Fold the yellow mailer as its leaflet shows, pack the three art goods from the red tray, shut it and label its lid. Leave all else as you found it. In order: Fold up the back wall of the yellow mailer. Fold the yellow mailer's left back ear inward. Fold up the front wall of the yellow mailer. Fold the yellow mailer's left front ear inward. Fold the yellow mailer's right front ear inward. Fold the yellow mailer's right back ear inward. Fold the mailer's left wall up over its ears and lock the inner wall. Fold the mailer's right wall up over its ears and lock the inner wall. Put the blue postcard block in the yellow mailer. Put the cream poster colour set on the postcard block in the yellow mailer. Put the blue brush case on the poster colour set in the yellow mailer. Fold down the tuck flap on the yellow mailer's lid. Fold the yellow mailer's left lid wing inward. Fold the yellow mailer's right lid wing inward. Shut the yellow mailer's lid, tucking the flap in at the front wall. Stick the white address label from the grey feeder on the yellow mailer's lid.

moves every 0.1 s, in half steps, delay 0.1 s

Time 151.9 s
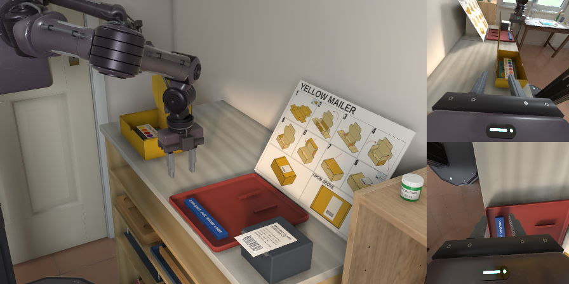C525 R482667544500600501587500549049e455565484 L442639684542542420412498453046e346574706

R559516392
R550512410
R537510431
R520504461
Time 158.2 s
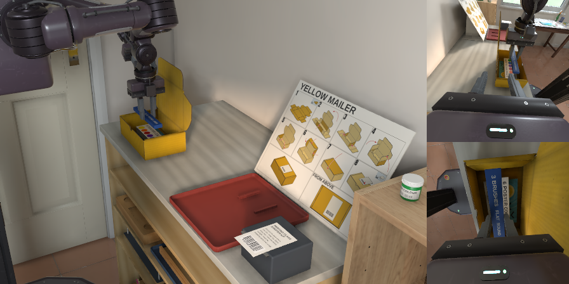C525 R446663634500600500587500549027e465565567 L442639685542542420412498453046e345575706

hold
R500500496
hold
hold
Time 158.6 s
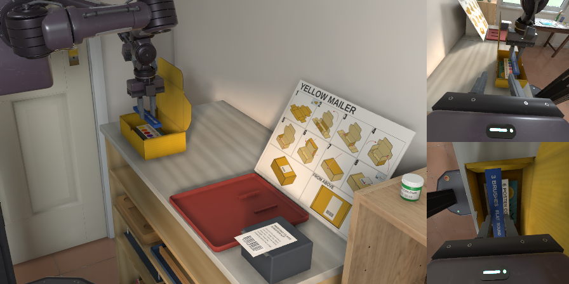C525 R446663634500600500587500549027e465565568 L442639685542542420412498453046e345574706

hold
R500498494
hold
hold
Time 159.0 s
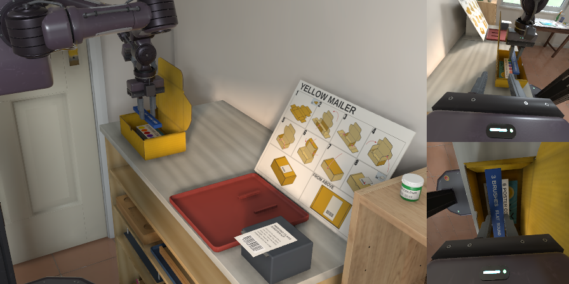C525 R447663633500600500587500549027e465565567 L442639685542542420412498453046e345575706

hold
hold
R510520502 L507506483500500500497
R517542505 L513512469
R512552503 L517516464501498498500
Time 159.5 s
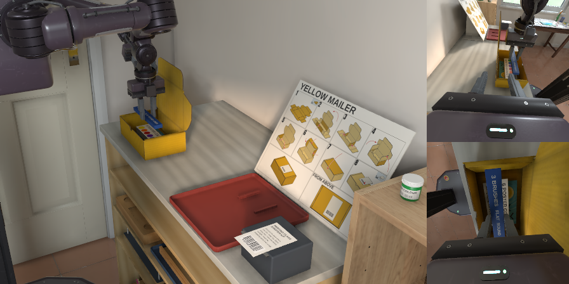C525 R448665634500600500587500549027e465566568 L443640684542542420412498453046e345575706

R504552500 L517516464
R499542497 L515514463502500501497
R497530497 L515514463502500501500
R499516497 L516514466500500500497
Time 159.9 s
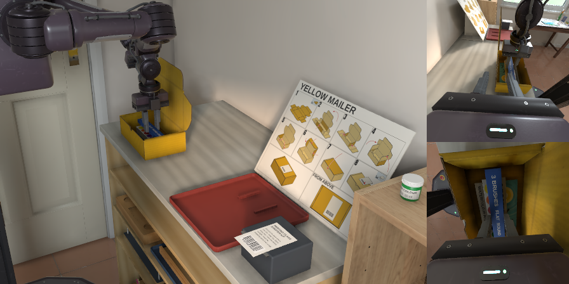C525 R449676635500600500587500549027e464572570 L447644676542543420412499453040e347578706

R499504497500500500512 L515514469
L509508482500500500497
L502502494
L499498497501498498497
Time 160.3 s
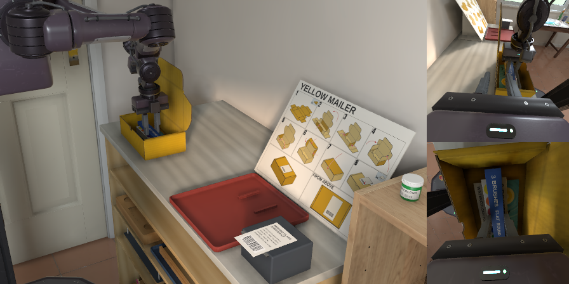C525 R449678635500600500587500549027e463574570 L450647670542542420412499453034e349581705

hold
L497496497500500500497
hold
L499498497500500500497
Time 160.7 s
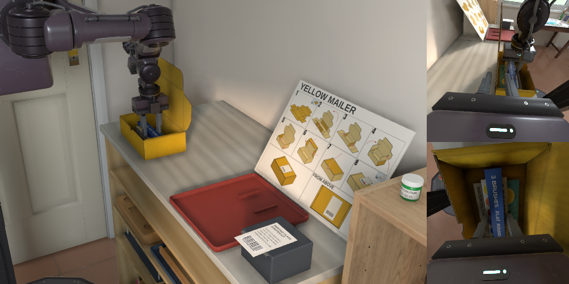C525 R449678635500600500587500549039e463574570 L450647671543542420412499452028e349581705

hold
L499498497500500500497
hold
L500498496500500500497
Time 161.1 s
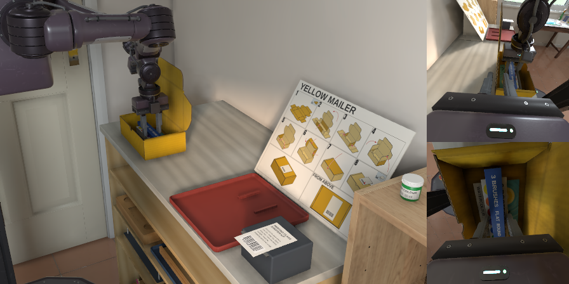C525 R449678635500600500587500549039e463574570 L450647671543542420412499452022e349581705

hold
L499498497500500500497
hold
L499498497502500501497
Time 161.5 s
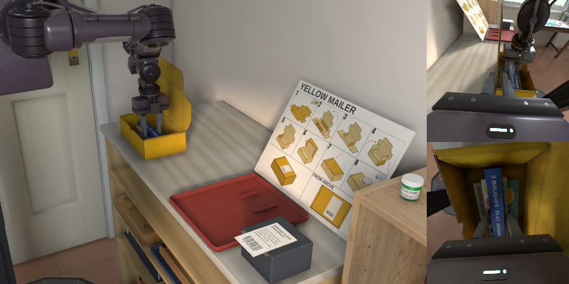C525 R449678635500600500587500549039e463574570 L450647671543542420412499452016e349581705

hold
L498498495500500500497
hold
L499498497500500500497
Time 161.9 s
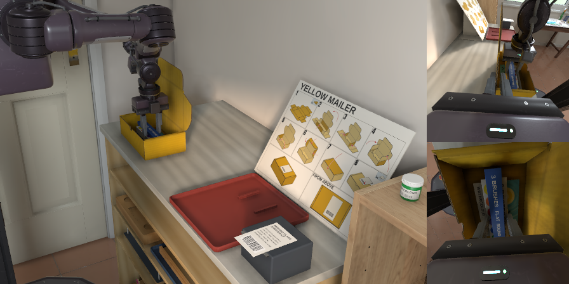C525 R449678635500600500587500549039e463574570 L450647670543543420412499452010e349581705

hold
L499498497501500498497
hold
L499498497500500500500
